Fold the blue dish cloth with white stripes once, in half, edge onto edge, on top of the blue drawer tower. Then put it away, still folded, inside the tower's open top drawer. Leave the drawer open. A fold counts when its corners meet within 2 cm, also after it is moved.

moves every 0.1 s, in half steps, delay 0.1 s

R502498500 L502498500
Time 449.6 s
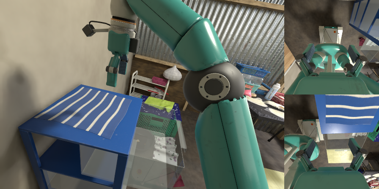C528 R487542341500600500514500599096e533521300 L459551224500600500514500599096e508515176

R502494500 L500494500
R500484500e500486500 L500484500e500486500
R500470500e502470500 L500470500e500470498
R502456500e500458500 L502458500e500458498
R502446500e494460502 L502448498e500458502
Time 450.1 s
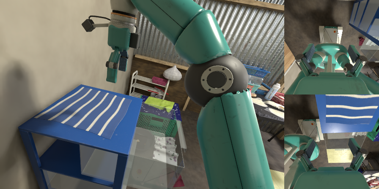C528 R487537341500600500514500599096e533516300 L459546224500600500514500599096e508510176

R500442500e490462501 L502442500e498458504
R500448500e494460502 L500448500e500458502
R500454500e500458500 L500454500e500456500
R502454500e502456500 L502454500e500458500
R502454500e502456500 L502454500e500456500
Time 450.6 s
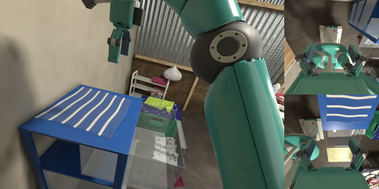C528 R487524341500600500514500599096e531505301 L459533224500600500514500599096e508498176

R502454500e502456500 L502456500e500456500
R500454500e502456500 L500454500e500456500
R500454500e500456500 L500454500e500456500
R500454500e500456500 L502454500e500456500
R502454500e502456500 L502454500e500456500
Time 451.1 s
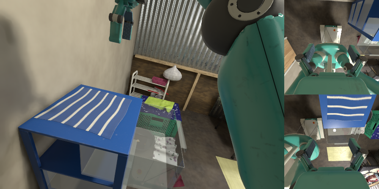C528 R487512341500600500514500599096e531493301 L459521224500600500514500599096e508487176

R502458500e504454498 L502456500e500456498
R502468500e514450497 L500468498e502456494
R500482500e512466497 L500482498e502470494
hold
hold
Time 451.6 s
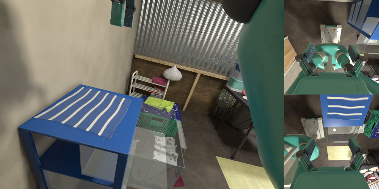C528 R487506341500600500514500599096e533483300 L459515224500600500514500599096e508478176

hold
L502496500
R502496500500500500460
R503510512500500502460
R506532530502500504460
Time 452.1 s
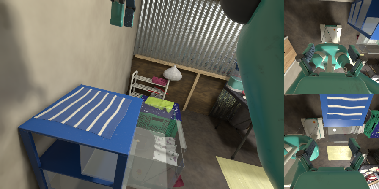C528 R487507342500600500514500599095e534484301 L459515224500600500514500599096e508478176

R509552549502502506500
R510566563502502508460
R510574571501502510460
R510576573501502510473
R510576571503502510500
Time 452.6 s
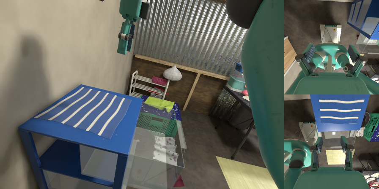C528 R489525359493600501515501599044e539485306 L459515224500600500514500599096e508478176

R510576571503502510500
R510576571503502510500
R510576571504502508500
R512576571502502508500
R510576571501502510500
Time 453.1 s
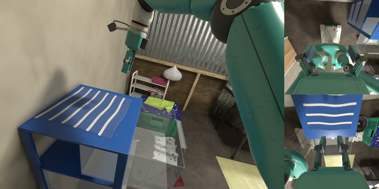C528 R492546377485599502517500599035e539493315 L459515224500600500514500599096e508478176

R510576571503502510500
R510576571504502508500
R510576571504502508500
R510578571503502510500
R510580565503502510500
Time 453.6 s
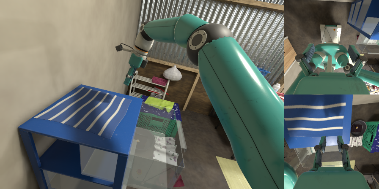C528 R494567396476597504519500598034e537510328 L459515224500600500514500599096e508478176

R509584557502502508500
R505578542502502508500
R503566524502502508500
R501540510
R502514502502500502500
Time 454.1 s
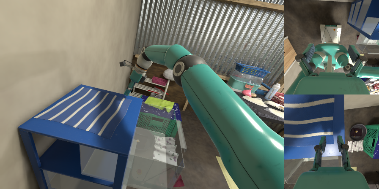C528 R495586406470595505520501598035e537525335 L459515224500600500514500599096e508478176

hold
hold
hold
hold
hold
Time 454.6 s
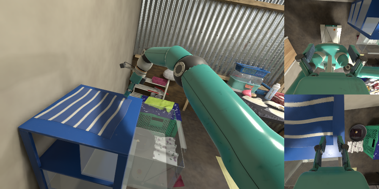C528 R495586406470595506520500598035e538525335 L459515224500600500514500599096e508478176

R500494498
hold
hold
hold
R500518502
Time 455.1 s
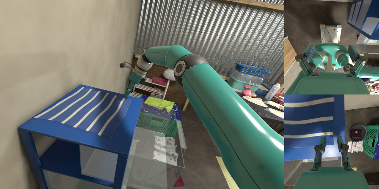C528 R495586405470595506520500598034e538524335 L459515224500600500514500599096e508478176

R498536500
R500538500
R500524500
R500510500
R500502500
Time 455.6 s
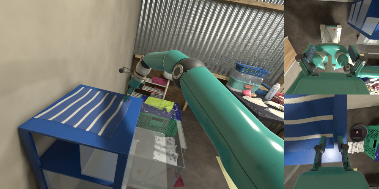C528 R495593406470595506520500598034e537527336 L460515224500600500514500599096e508478176

hold
hold
R500502496500498500491
R500502492500498500482
R498502492
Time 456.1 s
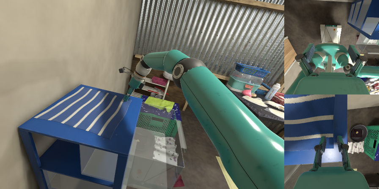C528 R495593405469595506519500598028e538526335 L459515224500600500514500599096e508478176

R498502492500500500482
R498502492
R498502492502500500495
R498502492500500498495
R499498490
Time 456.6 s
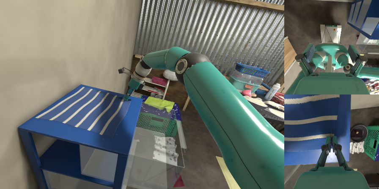C528 R494593403470595506520500598002e538522334 L460515224500600500514500599096e508478176

R493480484502500494500
R488458473505502486500
R482436463505502480500
R479428455505502478500
R477428451509502481500
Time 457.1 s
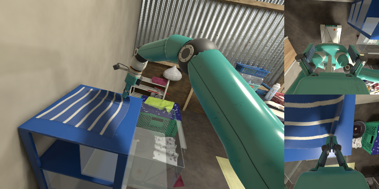C528 R491584396480598509520495598002e536514330 L459515224500600500514500599096e508478176

R475432444513502483500
R474438438515502485500
R476446432517502487500
R480456427521502489500
R489464421521502491500
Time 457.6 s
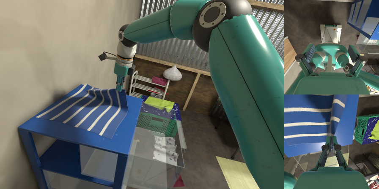C528 R485568380494597523520479596002e534496316 L459515224500600500514500599096e508478176

R497476416519502491500
R507488414517502491500
R511496425515500491500
R511500443512500493500
R506500468
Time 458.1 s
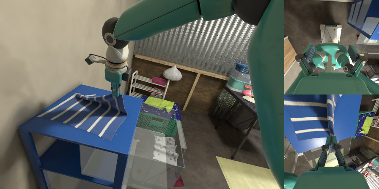C528 R485565358502592540519460590002e540482301 L459515224500600500514500599096e508478176

hold
hold
R502500500
hold
hold
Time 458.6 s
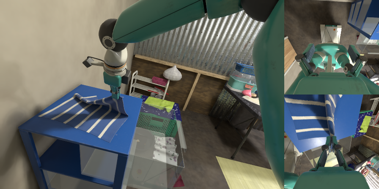C528 R485565357503591540519460590002e541482301 L459515224500600500514500599096e508478176

hold
R500498494502502500500
R500500470506502502500
R497506444510502505500
R494516430512502505500
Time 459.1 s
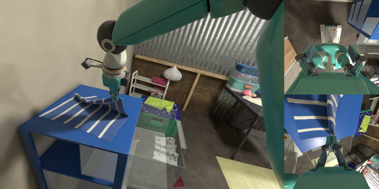C528 R485566351502590544520457588002e542480299 L459515224500600500514500599096e508478176

R492530431512502505500
R492544441512502507500
R493554449512504507500
R494560460512504505500
R494560468512502505500
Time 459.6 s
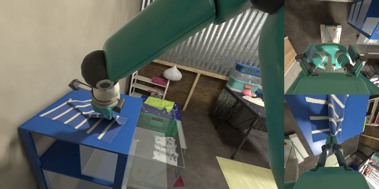C528 R483578336499584554525448582002e536481297 L460515224500600500514500599096e508478176

R495554476
R497544482502502502500
R499538486
R499534490500500500514
R500518500
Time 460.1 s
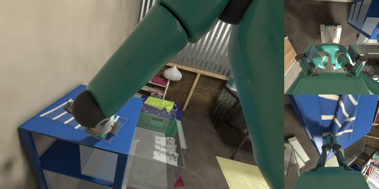C528 R482591331498582557526446580003e527486299 L459515224500600500514500599096e508478176

R504500506500500500525
R506490508
R506486506
R504484502
R502478496500502502506
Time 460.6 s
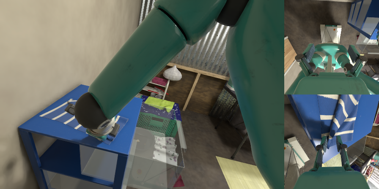C528 R482589333498582557526446580028e529485299 L459515224500600500514500599096e508478176

R503460488496506506500
R501442490491514509500
R492438508487522513500
R484446533485526515500
R474468565485526515500
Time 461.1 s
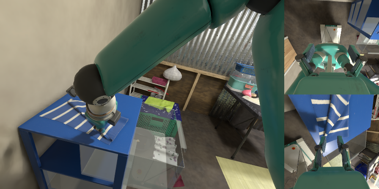C528 R481577334498587550542456579034e537480297 L460515224500600500514500599096e508478176

R467488586485526517500
R464500596485526517500
R464500598487526517500
R464498598487526515500
R462500596487526515500
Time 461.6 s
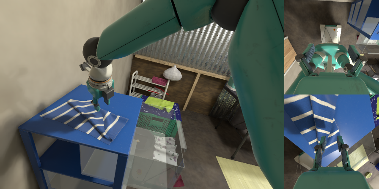C528 R471576359496592538566474571034e530489306 L459515224500600500514500599096e508478176

R462506596485526517500
R462514596485528517500
R460526590487528517500
R461536582489526517500
R468538564491520515500
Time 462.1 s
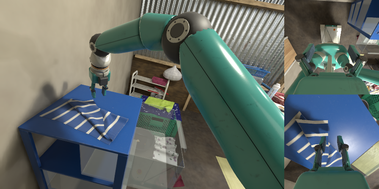C528 R461581383490596527584494554034e518510319 L459515224500600500514500599096e508478176

R477532545493516512500
R489516523
hold
R500496500500500500500
hold
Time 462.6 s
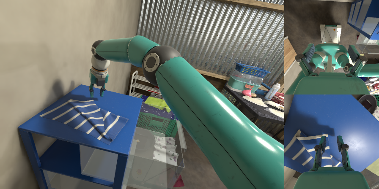C528 R458586389487596524588500548034e514521322 L459515224500600500514500599096e508478176

hold
hold
hold
R490510493500496500500
R481522489500492500500
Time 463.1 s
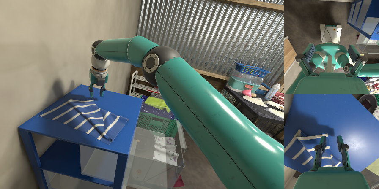C528 R457587388487596524587500549034e514522322 L460515224500600500514500599096e508478176

R481526487500490500500
R489522491
R494518496
R498516498500498500492
R496508498
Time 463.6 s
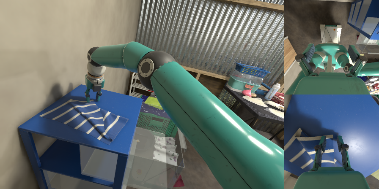C528 R454593386486596523585500553034e512525322 L459515224500600500514500599096e508478176

R496502496500500500483
R494502496
R494502496500500500482
R494502496
R494502496500500500495
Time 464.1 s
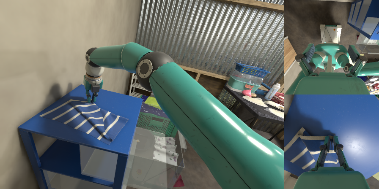C528 R452593385485596523585500553008e511525322 L459515224500600500514500599096e508478176

R494502496
R494498496
R492476492504494500500
R491450487510486501500
R489422479516478501500
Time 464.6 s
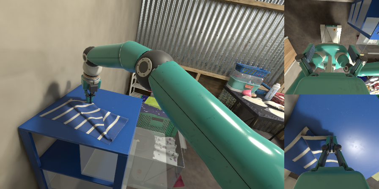C528 R450589383484595526582498557003e512521320 L459515224500600500514500599096e508478176

R486414471518474501500
R478418461518472501500
R471430450518472499500
R466440440518472499500
R466448436516474501500
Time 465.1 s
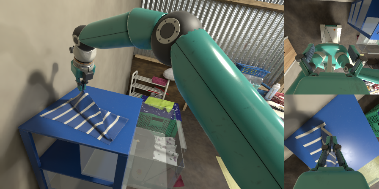C528 R443570372476590536565487575003e516503311 L459515224500600500514500599096e508478176

R470458440514478501500
R477468453510482501500
R486480473506490500500
hold
hold
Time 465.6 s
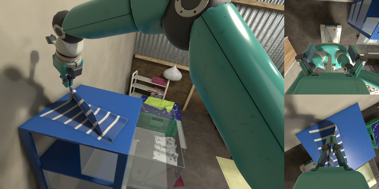C528 R438563362470587540555481581003e518497306 L459515224500600500514500599096e508478176

hold
R502498500
hold
R502498500
hold
R502498500
hold
R502498500
hold
R495498488504496500500
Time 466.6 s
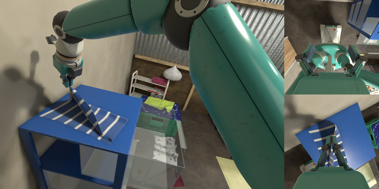C528 R438563362470587540555481581003e518497306 L459515224500600500514500599096e508478176

R480502463510492499500
R465514448514488495500
R455532449514486495500
R454548459514486495500
R458556467514486495500
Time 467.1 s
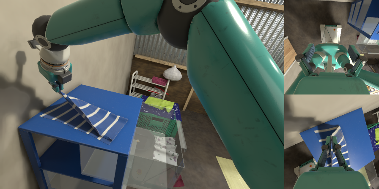C528 R430568352469583546547471584003e512498302 L459515224500600500514500599096e508478176

R466556474514486495500
R471556478514488497500
R479552487510490499500
R484546493
R490540497
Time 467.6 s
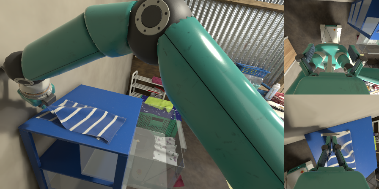C528 R422582347467579551537461584003e505504301 L459515224500600500514500599096e508478176

R492538500
R496528504500500500513
R502510508
R506494508500500500525
R508488508
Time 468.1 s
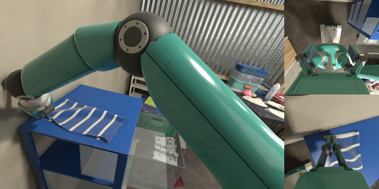C528 R421591347467579552537460584010e501510302 L459515224500600500514500599096e508478176

R508486504
R508484498
R511474491498508500500
R513460483492520502500
R517454479486530503500
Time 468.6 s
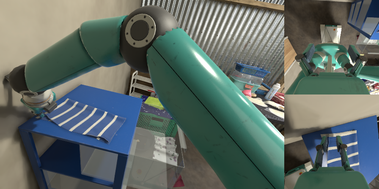C528 R422588348468579552538461584028e503507302 L459515224500600500514500599096e508478176

R525456479484534505500
R533466482484536503526
R541476484482536503500
R547486489482534503500
R555496491484534503500
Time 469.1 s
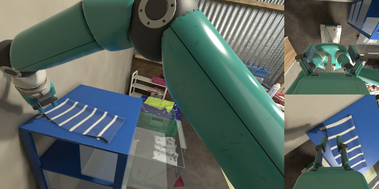C528 R431578342481586547566476571039e507500299 L459515224500600500514500599096e508478176

R558502494484536503500
R560504496484536503500
R562506496484534503500
R562506494484534503500
R562506494482536503500
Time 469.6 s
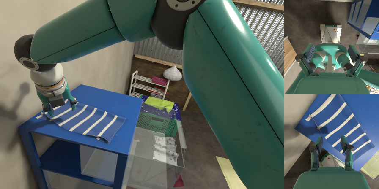C528 R446579341492592538586487550054e515495301 L459515224500600500514500599096e508478176

R560506494482536503500
R560504496484534503500
R560504496484534503500
R560506494482534503500
R560506494482536503500
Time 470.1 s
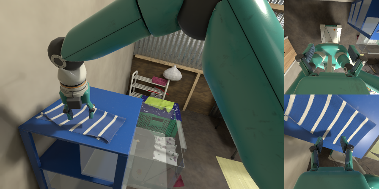C528 R461581339499597526597495524054e522491303 L459515224500600500514500599096e508478176

R560504494484536503500
R560504494484534503500
R560506494484534503500
R558506496484534503500
R554504495484532503500
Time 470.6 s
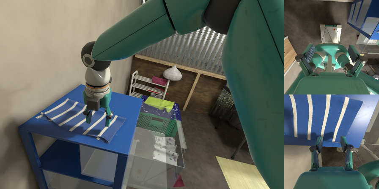C528 R478584338501600509599500489054e533487305 L459515224500600500514500599096e508478176

R550502495486530503500
R536502496490522501500
R518500497
R504498498498502500500
R500498500
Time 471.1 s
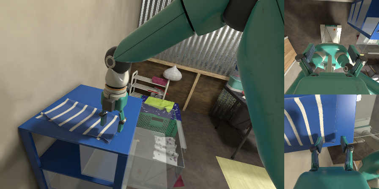C528 R487584337500600500596500470054e538486306 L459515224500600500514500599096e508478176

hold
R490498503504492502474
R470496506508478504500
R455494509510468507500
R449494511512464507500
